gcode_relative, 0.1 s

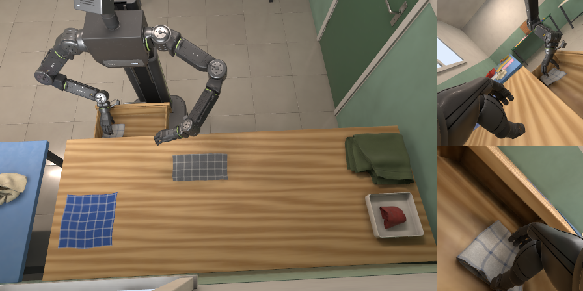R 286 -178 688, 12 0 -99, 99 0 12, 67, tips 13 -1 105, 18 79 105, 3 79 105, -11 80 102, -23 80 90. L 478 178 915, 1 -34 -94, -3 94 -34, 43, tips 12 -11 105, 18 -67 106, 3 -67 105, -11 -68 103, -23 -69 92. Base. Camera 1063 432 2217, -38 2 -92, 5 100 0

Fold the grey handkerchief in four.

T1 G91 G1 X0.6 Y0.7 Z2.3 A0.0 B0.0 C0.0 S74.3
T1 M100 (index) 0.0 1.2 0.0
T1 M100 (ring) 0.0 1.2 0.0
T1 M100 (little) -0.1 1.2 -0.5
T2 G91 G1 X0.0 Y0.0 Z0.0 A0.0 B0.0 C0.0 S43.5
